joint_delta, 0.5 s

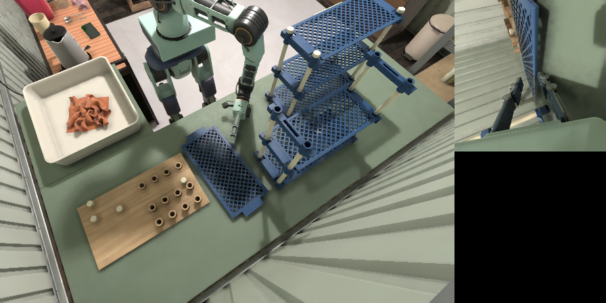R joints -23 82 10 105 71 -88 95, 510 -1 819, 67 -71 -24, -16 18 -97, 40. Torso joints 444. Base. Camera 887 -284 1738, -34 23 -91, 53 84 1

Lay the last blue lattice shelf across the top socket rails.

R503507478507492485520500 B500500500
